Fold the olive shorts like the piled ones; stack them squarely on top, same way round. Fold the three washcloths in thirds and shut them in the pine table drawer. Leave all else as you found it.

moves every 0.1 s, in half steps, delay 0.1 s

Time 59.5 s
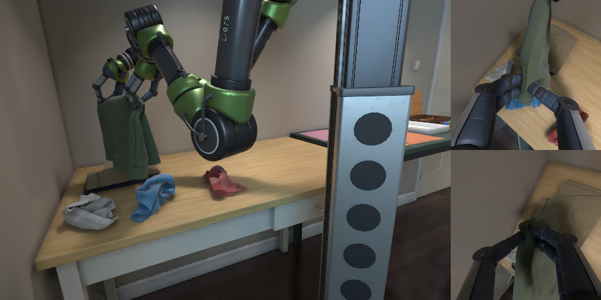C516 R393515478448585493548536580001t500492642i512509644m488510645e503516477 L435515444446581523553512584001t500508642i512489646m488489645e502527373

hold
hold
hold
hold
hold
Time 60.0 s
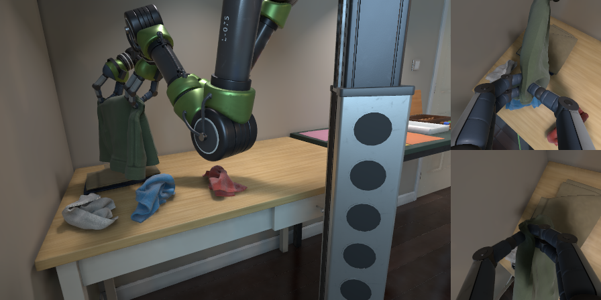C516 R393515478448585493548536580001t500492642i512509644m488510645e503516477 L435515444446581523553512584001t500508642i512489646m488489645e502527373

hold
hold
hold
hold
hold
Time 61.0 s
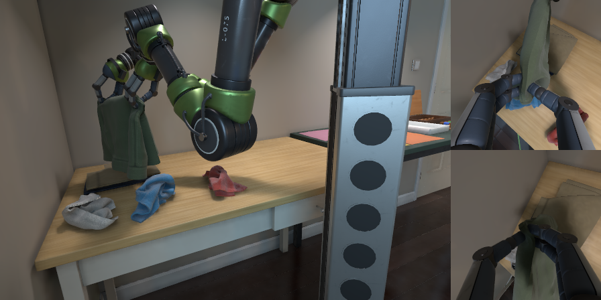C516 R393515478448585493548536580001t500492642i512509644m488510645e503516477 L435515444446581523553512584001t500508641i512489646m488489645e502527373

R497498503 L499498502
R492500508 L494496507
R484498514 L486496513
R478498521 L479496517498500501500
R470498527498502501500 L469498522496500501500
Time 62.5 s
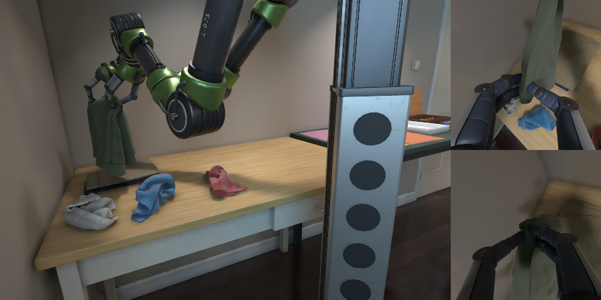C516 R374516496440579488549548573001t500492642i512509644m488510645e492507487 L412516457439579506553535577001t500507641i512489646m488489645e484518391

R470502531489506511500 L448500515473502513500t500482491
R470502531490506512500 L451500513473502513500
R472502527489508511500 L451502511472502511500
R472502525489508511500 L452502509472504511500i500518491
R473502523489508511500 L452502507472504511500m500518492
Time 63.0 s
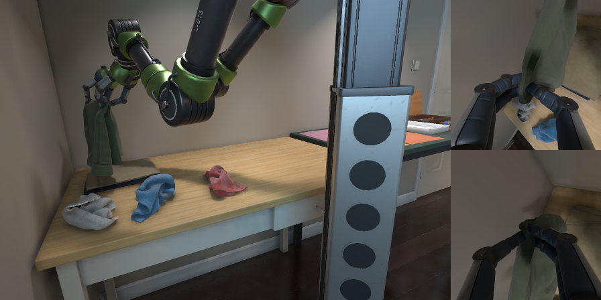C516 R367517503434574485548557567001t500492642i512509644m488510645e490504490 L401517459433574493550553569001t500507641i512489646m488489645e479512399

R475502522489506511500 L453502505473502513500
R476502520489506511500 L453502505473502513500
R474502518489506511500 L453502505473502513500
R472502517489508511500 L451504505474502511500
R468504516490508512500 L449504504474502511500
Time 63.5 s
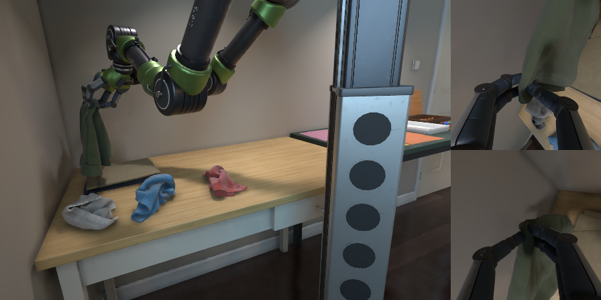C516 R362517507429568482547565560001t500492642i512509644m488510645e488501492 L391517461427566481547568557001t500507641i512489646m488489645e475507404

R467506514489508511500 L447506504474504511500
R461506512489508511500 L443506503474504511500
R456506508489506511500 L440508500474504511500
R451508503491506510500 L440510498478502511500i500519491
R449510498 L441510496483502508500
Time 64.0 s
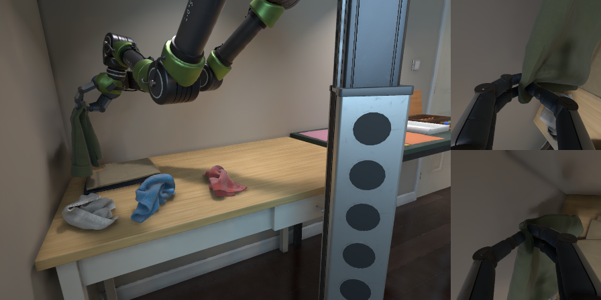C516 R354519510423561481544573552001t500492642i512509644m488510645e483495494 L380519462422556472542580543001t500507641i512489646m488489646e471500409

R452508495 L450510494
R458506493 L457508490495500503500
R469504491 L468506489
R480502490 L478504490
R490498493 L488502492
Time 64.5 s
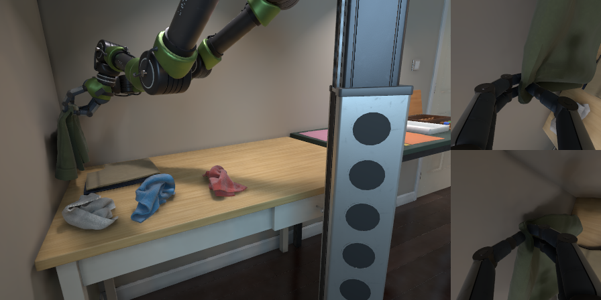C516 R344521510421559481543575550001t500492642i512509644m488510645e474483496 L370521461421552469540584538000t500507641i512489646m488489646e466496411

hold
hold
hold
hold
hold
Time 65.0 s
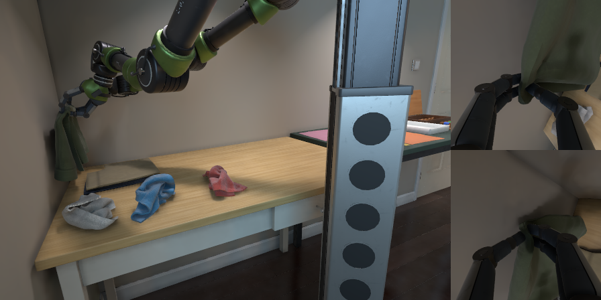C516 R343522510421559481543575550001t500492642i512509644m488510645e472479497 L369522461421552469540584538000t500507641i512489646m488489646e466495411

hold
hold
hold
hold
hold
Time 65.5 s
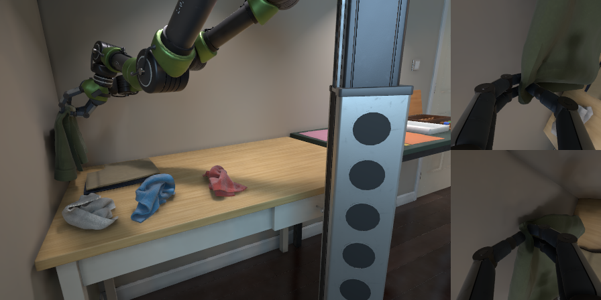C516 R343522510421559481544575550001t500492642i512509644m488510645e472479497 L369522461421552469540584538000t500507641i512489646m488489646e466495411

hold
hold
hold
hold
hold
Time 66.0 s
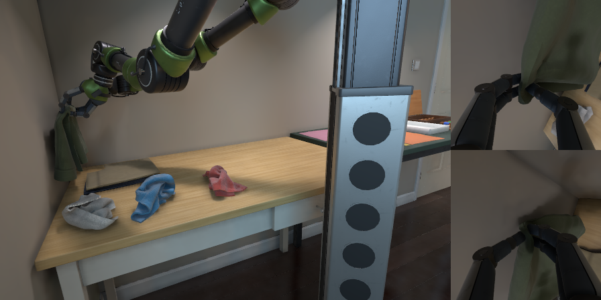C516 R343522510421559481543575550001t500492642i512509644m488510645e472479497 L369522461421552469540584538000t500507641i512489646m488489646e466495411

hold
hold
hold
hold
R507496496 L501498496
R507508496e495504503 L501510496e496508501
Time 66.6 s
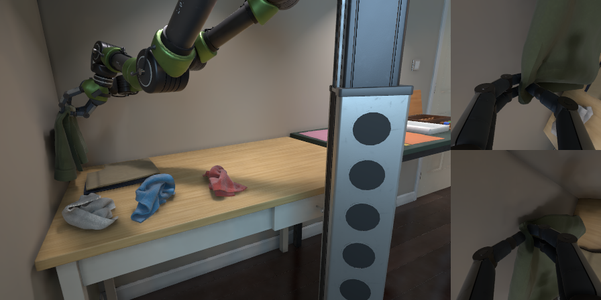C516 R343522510421559481544575550001t500492642i512509644m488510645e472479497 L369522461421552469540584538000t500507641i512489646m488489646e466495411

R507524496e495522503 L503528497e496526501
R507544496e495536503 L504546495e496544501
R505552495e493542502 L503554497e496552501
R505550495e496548501 L503552497e496552501
R505536495499500502500e498538501 L503538497e495540503
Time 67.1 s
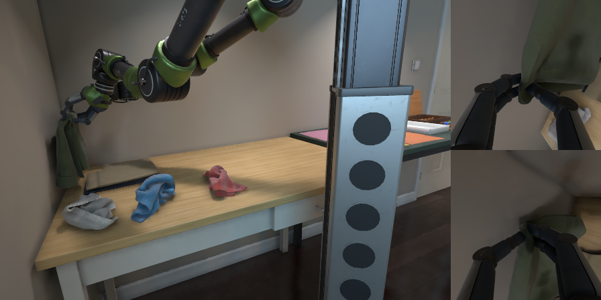C516 R343530510421559481544575550001t500492642i512509644m488510645e472486497 L369530461421552469540584538000t500507641i512489646m488489646e466503411

L503520497
hold
hold
hold
hold
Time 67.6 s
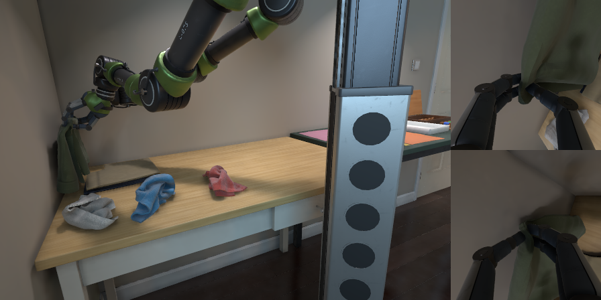C516 R343533510421558480543575550001t500492642i512509644m488510645e472490497 L369533461421552469540584538000t500507641i512489646m488489646e466507411

hold
hold
R513498497 L507502498
R523502498501500498500 L513508499
R532508503 L522512504
R537510508 L531516509
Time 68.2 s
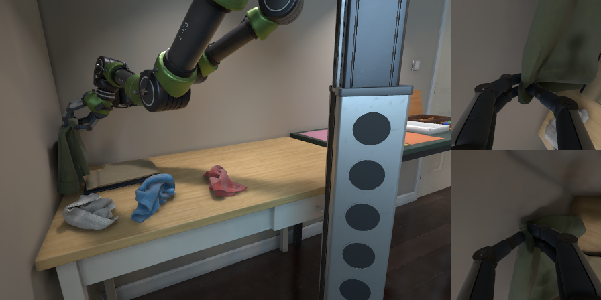C516 R344534510421559481543575550001t500492642i512509644m488510645e474494496 L369534461421552469540584538000t500507641i512489646m488489646e467507411

R544512514 L539516515
R551514518 L547516519
R556512522498500499500 L552514523
R558512524 L555512526498500499500
R558510524496500499500 L555512526
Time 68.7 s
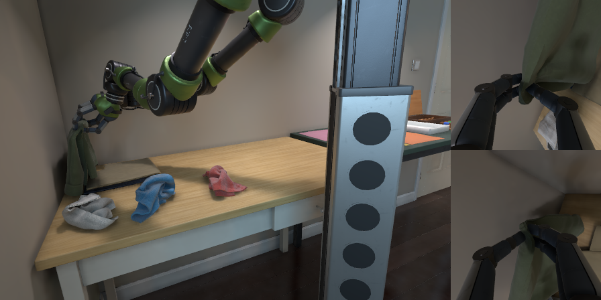C516 R352537514422559480544575550001t500492642i512509644m488510645e483505496 L377537465421552469540584538000t500507641i512489646m488489646e471510412

R558512524 L557512526499500498500
R556512524499502498500 L556514524499500496500
R556514524499502496500 L556516524500502494500
R554518523500502492500 L554520523502502494500
R552522523500502492500 L552522523502502492500
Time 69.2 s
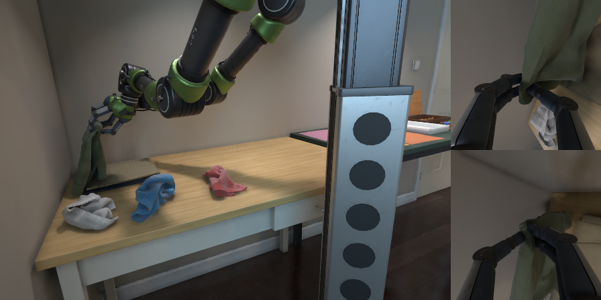C516 R363540519423560480546575549001t500492642i512509644m488510645e491513497 L387540470422554469542583537000t500507641i512489646m488489646e476512413

R550528522501502490500 L548528522502500492500
R546530521501502490500 L547532519503500490500
R545536519501502490500 L545538519503502490500
R543536518501502490500 L543540518503502490500
R543540518503502490500 L541540518503502490500
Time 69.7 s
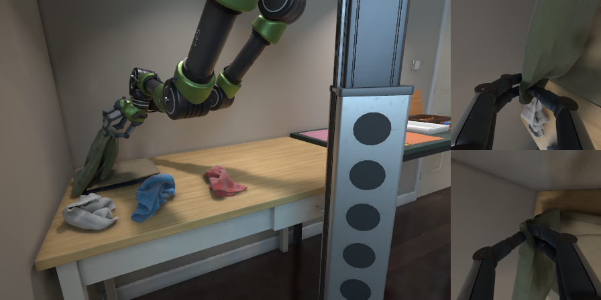C516 R372546524427565482551571548001t500492642i512509644m488511645e496517497 L396546475425558470547580538000t500507641i512489646m488489646e479513414

R541538516503502488500 L541540518503502490500
R541540518503502488500 L541540518503502488500
R539538517501504488500 L539538515503502490500
R528528512 L528528510502500492500
R517514505 L517516505
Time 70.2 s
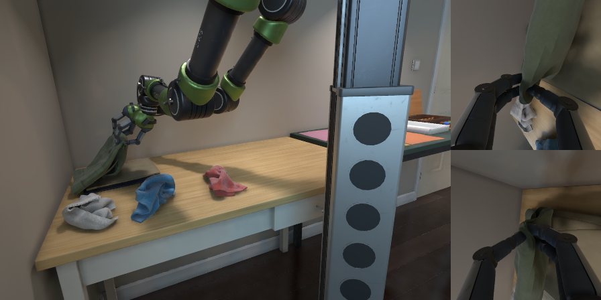C516 R379554528431571484557566548000t500492642i512509644m488511645e500520497 L404555479428564472553576538000t500507641i512489646m488489646e481514415

hold
hold
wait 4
R501496496 L503496497
hold
hold
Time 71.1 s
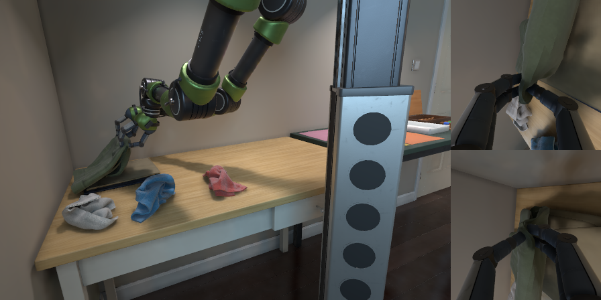C516 R381556528432572484558566548000t500492642i512509644m488511645e501521497 L405556480429565472554575539000t500507642i512489646m488489646e481514415

hold
L501498496
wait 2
R514510502501500496500 L514510502501500496500
R525524507502500494500 L524524509502502494500
R536536514503502490500 L536536514502502492500
R539540517503502490500 L539542515502502492500t500482490
R539540517503502490500 L539542515505500491500
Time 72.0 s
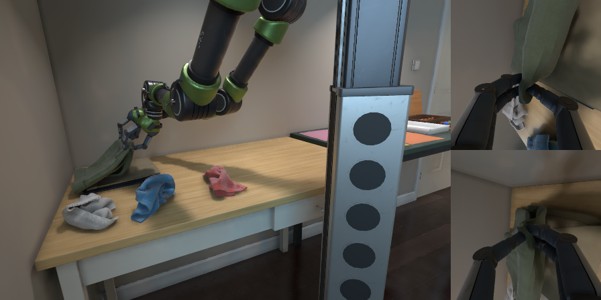C516 R385560530435574485561563548000t500492642i512509644m488511645e503522497 L409561482431567473556573539000t500507642i512489646m488489646e483514415

R539542517503502490500 L539544515505500491500
R539542515503502490500 L539542517505500491500
R539542517502502492500 L539542517502502492500
R541542518502502492500 L541542518502502492500
R541542518 L539542517
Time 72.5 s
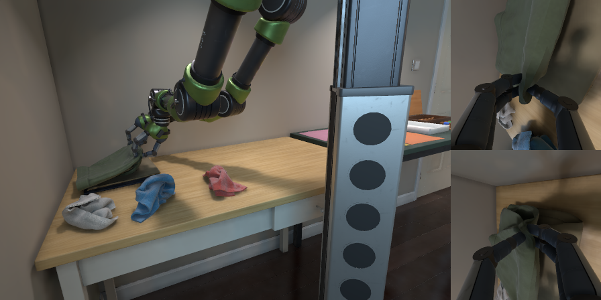C516 R392569534439578487565559548000t500492642i512509644m488511645e506524497 L417570485435572475560569540000t500507642i512489646m488489646e485514416

R541542518502502494500 L539542517504500495500
R539542517 L539542517
R537538517501500496500 L537538515501500496500
R532532513501500496500 L534532514
R526524509 L526524509501500498500
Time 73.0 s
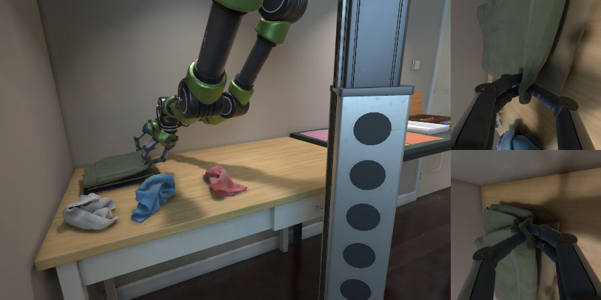C516 R399577537441580488567556548000t500492642i512509644m488511645e509525498 L424578489437573475562567540001t500507642i512490646m488489646e487513418

R521518508 L521518508
L514512502
hold
hold
hold
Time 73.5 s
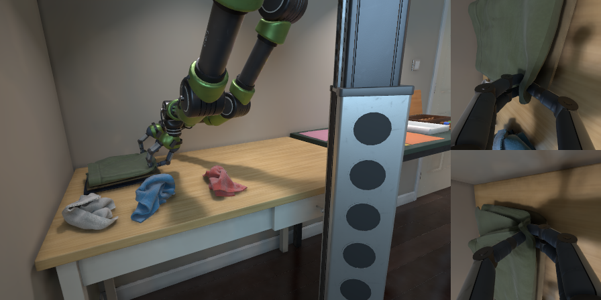C516 R401580539442581488568556548000t500492642i512509644m488511645e510525498 L426581490437574476562567541001t500507642i512489646m488489646e487512419

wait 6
R503498497
hold
hold
hold
hold
hold
R503498503 L504498501
R507498506 L507498506
R507498510 L510498509
R509498511 L512498510
R509498513 L514498510
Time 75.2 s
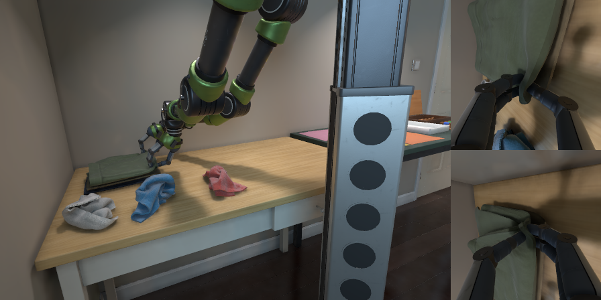C516 R402580540442581488568556548000t500492642i512509644m488511645e510525499 L427581491437574476562567540001t500507642i512489646m488489646e487511421

R509500511 L512498510i500518491
R508498508t500512495i500490496m500488495 L510498507t500488494i500513494m500513494
Rt500500501i500499500m500497499 Lt500500501i500503498m500503498
R504496501t500492503i500506502m500504501 Lt500508504i500496501m500496501
Rt500491503i500507502m500505501 Lt500510504i500495501m500496501
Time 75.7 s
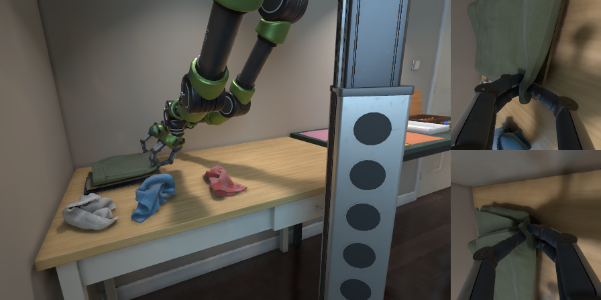C516 R403580542442581488568556548002t500491643i512509645m488511645e510524500 L428581493437574476562567541003t500509643i512489646m488488646e488510422

Rt500491503i500508502m500506502 Lt500509503i500495501m500496501
Rt500493502i500506501m500506501 Lt500509501i500494500m500494500
Rt500497501m500504501 Lt500504500i500496500m500496500
R503496497t500499500m500502500 L503496497t500501499i500498500m500498500
hold
